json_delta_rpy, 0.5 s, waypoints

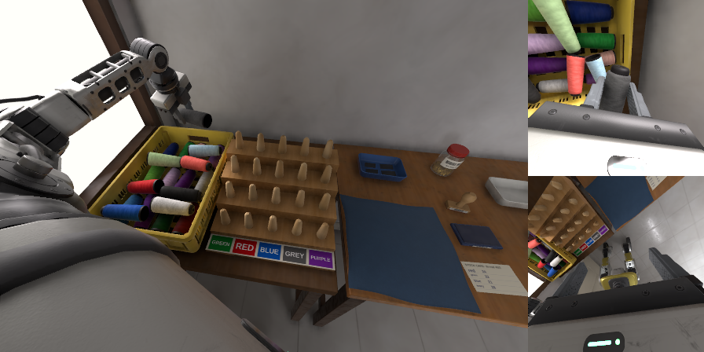R 396 -73 571, 0 0 -100, 0 -100 0, 110. L 456 586 223, 31 16 -94, 93 16 34, 40. Base. Head 34 48. Camera 106 44 584, 56 37 -74, 56 -83 0

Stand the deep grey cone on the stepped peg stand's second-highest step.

{"right": {"position": {"x": -0.2, "y": -0.1, "z": 0.2}}, "left": {"position": {"x": 30.3, "y": -129.1, "z": 23.8}, "rotation": {"roll": 15.6, "pitch": -14.4, "yaw": -29.3}, "grip": 0.28}, "head": {"pan": -0.1, "tilt": 0.0}}
